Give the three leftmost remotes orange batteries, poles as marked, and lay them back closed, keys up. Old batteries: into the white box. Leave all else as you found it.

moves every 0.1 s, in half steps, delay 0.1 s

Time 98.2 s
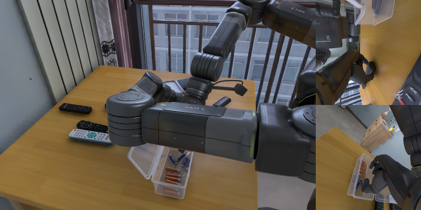C535 R513621371485599497459491409022t517521607i516573608m507544574r490540566l478539559e574550456 L528640422547576545431500572017t514475624i514431625m507455562r490457555l478458551e484577349

R451526451512462487500e437602427 Lt507460483
R475512470506480493500e470552457
R495502495
hold
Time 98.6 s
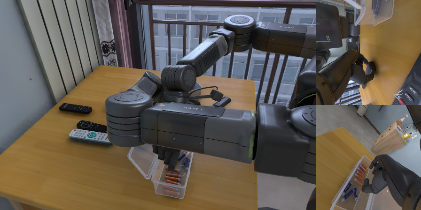C535 R505626363494600502478500402022t517521607i516573608m507544574r490540566l478539559e563569444 L528640422547576545431500572017t513475624i514431625m507455562r490457555l478458551e484577349

hold
hold
hold
Lt506460483
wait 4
R504498501
hold
hold
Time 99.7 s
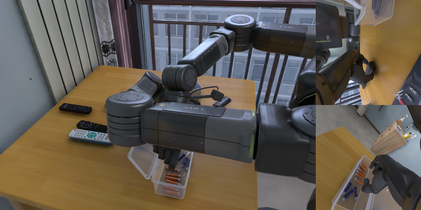C535 R506626364493600502478500402022t517521607i516573608m507544574r490540566l478539559e563569444 L528640422547576545431500572017t513475624i514431625m507455562r490457555l478458551e484577349

hold
R506504516514500504500e500496500
R510512530526498509500e501490502
R513518537534498511500e500490500
R513520537536496512500e499494498
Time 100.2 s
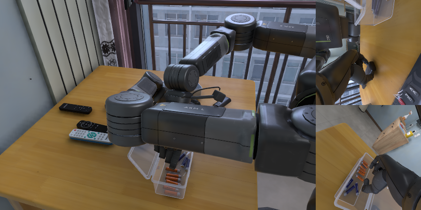C535 R506627367490599510478508403022t517521607i516573608m507544574r490540566l478539559e563568445 L528640422547576545431500572017t513475624i514431625m507455562r490457555l478458551e484577349

R511518536534496511500e499498498
R511520534532496511500e499506498
R508530525523496506500e499526498
R505540512512498503500e499546498
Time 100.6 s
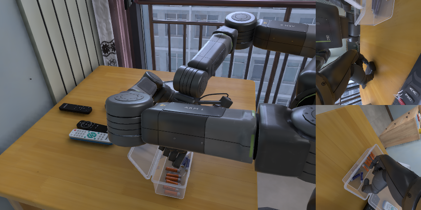C535 R508632376481592535479532407022t517521607i516573608m507544574r490540566l478539559e563569444 L528640422547576545431500572017t513475624i514431625m507455562r490457555l478458551e484577349

R503538503e499548498 Lt505461483
R502526499502500501500e501538498
R502514494e498530493
R499508487e496526491
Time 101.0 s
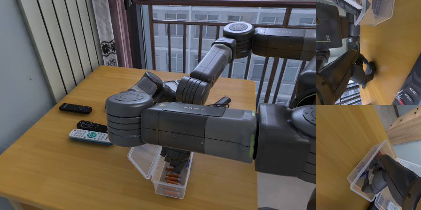C535 R508639377481590538480534408022t517521607i516573608m507544574r490540566l478539559e563576444 L528640422547576545431500572017t512475624i514431625m507455562r490457555l478458551e484577349

R498508483e495526486
R498504483i500503501l501500501e494524484
R501492490i499504502e498520491
R502480499500500500500t499498500i499506502e502510501
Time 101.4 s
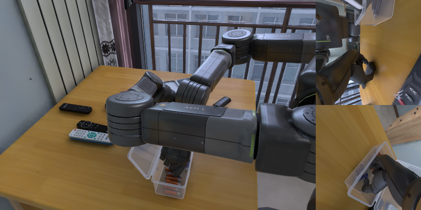C535 R507639374480590538479534408021t517521607i517570606m507544574r490540566l479539559e563580442 L528640422547576545431500572017t512475624i514431625m507455562r490457555l478458551e484577349

R501478496491500502500t498492503i498512504
R501484488480500505500t498488511i498514511
R501492482474500505500t499487515i499509513
R501492482473500507500
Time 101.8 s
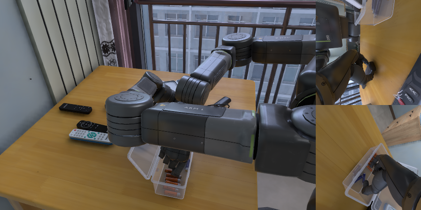C535 R507636372479592532479528406035t515514611i515583613m507544574r490540566l479539560e564583443 L528640422547576545431500572017t512475624i514431625m507455562r490457555l478458551e484577349

R501494482474500505500i501503505
R499494481473500507500t500499501
R499494481473500507500i500501501
R501494482473500507500
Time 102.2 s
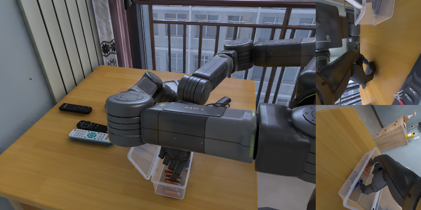C535 R506635367474596512478506403046t515505622i515589623m507544574r490540566l479539560e568592448 L528640422547576545431500572017t512475624i514431625m507455562r490457555l478458551e484577349

R501494482474500505500
R501494482474500505500
R498494483473500507500
R500496484476500506500t499500500
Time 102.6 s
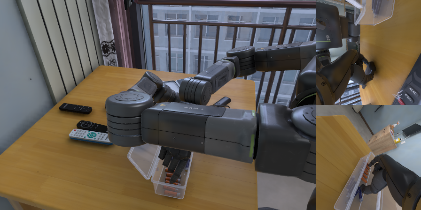C535 R506634363471595494478487403046t515505622i515589623m507544574r490540566l479539560e572599449 L528640422547576545431500572017t512475624i514431625m507455562r490457555l478458551e484577349

R501504490484500504500
R501510496
R502516499
R504514501
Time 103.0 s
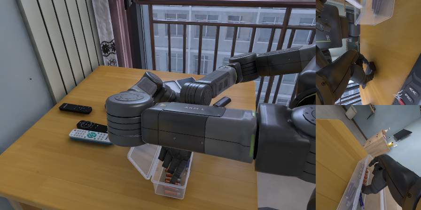C535 R505635361468594485479477405046t514505622i515589623m507544574r490540566l479539560e574603449 L528640422547576545431500572017t512475624i514431625m507455562r490457555l478458551e484577349

R506508510
R507502519
R506500516
R504500507t500498500
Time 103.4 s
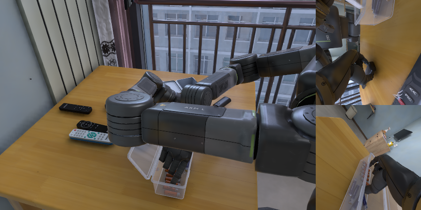C535 R506637363468594485479478405044t513507622i515589623m507544574r490540566l479539560e576604451 L528640422547576545431500572017t512475624i514431625m507455562r490457555l478458551e484577349

hold
Rt500497500
hold
R505500505
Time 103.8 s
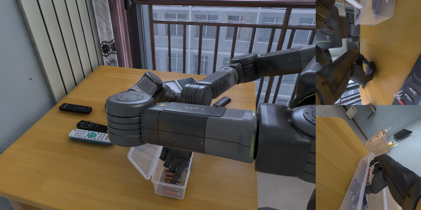C535 R506637363468594485479478405045t513507622i515589623m507544574r490540566l479539560e576604451 L528640422547576545431500572017t512475624i514431625m507455562r490457555l478458551e484577349

R506500516
R508500525t501497499
R510500525e513496520
R507492519t500498499
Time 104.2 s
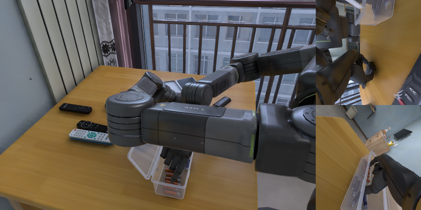C535 R507637366468594485479478405046t513505621i515589623m507544574r490540566l479539560e578604454 L528640422547576545431500572017t512475624i514431625m507455562r490457555l478458551e484577349

R504478507t500499500
R501466498500500500500t501504496i500495491
R502460494501500498500t503512487i501489484
R501466496503498497500t503514486i501489486
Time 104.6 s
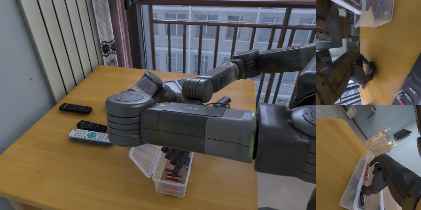C535 R507634368468594485479478405045t513505620i515586622m507544574r490540566l479539560e578602455 L528640422547576545431500572017t512475624i514431625m507455562r490457555l478458551e483577349

R501480496504498495500t502511490i501490493
R499494496504500493500t501509496i501490498
R501498496506500493500t501512499i501488500
R501498498506498493500t501509500i501490500
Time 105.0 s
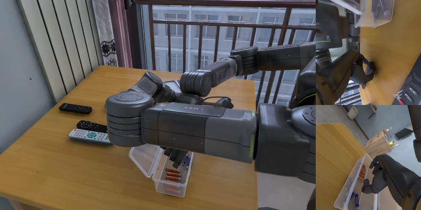C535 R507630367473595488478481404019t516522607i517570608m507544574r490540566l479539560e574597453 L528640422547576545431500572017t512475624i514431625m507455562r490457555l478458551e483577349

R501498496506498493500i501495500
R499498496504500493500t500503500i500497500
R499498496504500493500t499495499i500498499l500500499
R499498498505498491500t500498498i501495498m500500498r500500497l500500497
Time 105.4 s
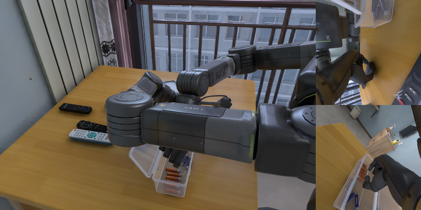C535 R507630366477597491478486403008t517530607i518563608m507544574r490540566l479539560e572596451 L528640422547576545431500572017t512475624i514431625m507455562r490457555l478458551e483577349

R501498496506498493500t501502500i500499500m500500501r500499500l500500499e486474492
R501496496506500493500t501503501i500501501r500500501l500500501
R501496496506500493500t500504501e486468492
R501498496505500491500t500500499i500499499m499500500r500501500
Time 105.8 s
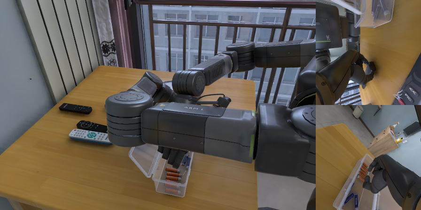C535 R507630366482598494478491403007t518530606i518561608m507544574r490540566l479539559e570592449 L528640422547576545431500572017t512475624i514431625m507455562r490457555l478458551e484577349

R499498498506500493500t500501500i499500500
R499500496504500493500t500501500i499500500
R499498498504500493500i500501500
R501498496506500493500
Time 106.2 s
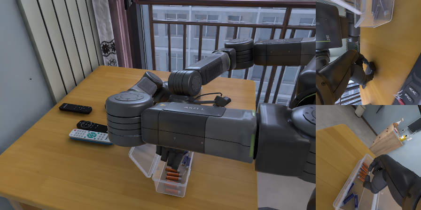C535 R506630365488599498478495403005t517532606i518561608m506544574r490541566l479539560e567588447 L528640422547576545431500572017t512475624i514431625m507455562r490457555l478458551e484577349

R501496496506500493500
R501498498504500495500
hold
R502498499
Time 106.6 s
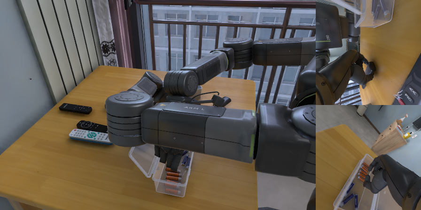C535 R506630365493600501478500402005t517533606i518562607m506544574r490541566l479539560e565586444 L528640422547576545431500572017t512475624i514431625m507455562r490457555l478458551e484577349

hold
hold
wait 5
R504510516504500516500
R507522529509500529500e524500540
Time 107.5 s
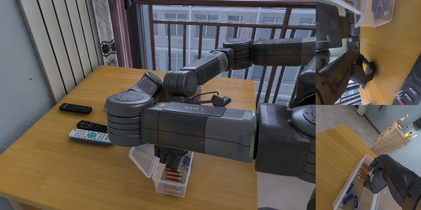C535 R506631364492600501478500402005t517533606i518562607m506544574r490541566l479539560e565586444 L528640422547576545431500572017t512475624i514431625m507455562r490457555l478458551e484577349

R510536532508500531500e528508541
R508540523504500522500
R505538512501500511500
R503530505501500504500
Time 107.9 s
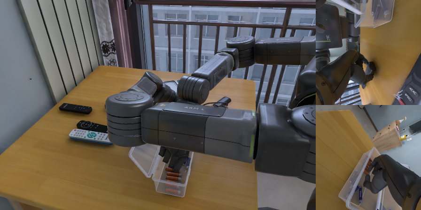C535 R507639370474596506478500402005t517533606i518562607m506544574r490541566l479539560e571589452 L528640422547576545431500572017t512475624i514431625m507455562r490457555l478458551e484577349

R504516507
R506506514
R507502519i500500501
R507502519
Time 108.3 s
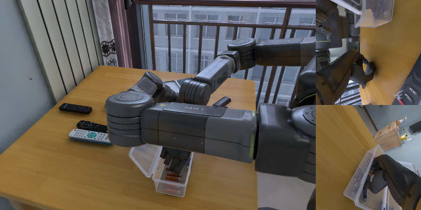C535 R507641372473596506478500402005t517533606i518561607m506544574r490541566l479539560e572591453 L528640422547576545431500572017t512475624i514431625m507455562r490457555l478458551e484577349

R507502519
R507502519
R506502516i499501501
R506500516
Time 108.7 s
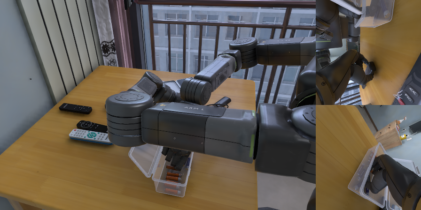C535 R508642376473596506478500402005t517533606i518561608m506544574r490541566l479539560e574591455 L528640422547576545431500572017t512475624i514431625m507455562r490457555l478458551e484577349

R505492512l501499500
R503482505
R500468494499500498500
R498458485498500493500i500500499l500501500
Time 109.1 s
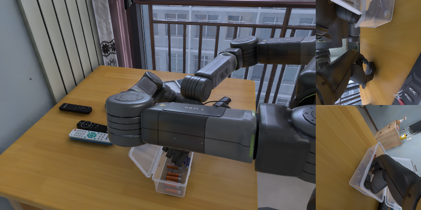C535 R509640377473596506478500402005t517533606i518562608m506544574r490541566l479539560e575591457 L528640422547576545431500572017t512475624i514431625m507455562r490457555l478458551e484577349

R495460472497500487500
R492468461495500480500
R490474452494500476500e459482452
R492476454494500476500
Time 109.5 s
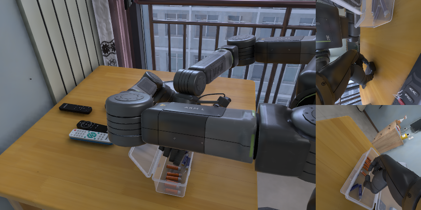C535 R507633371484599503478500402005t517533606i518562608m506544574r490541566l479539560e570587452 L528640422547576545431500572017t512475624i514431625m507455562r490457555l478458551e484577349

R496482470
R499492487499500496500
R502498501500500500500
hold
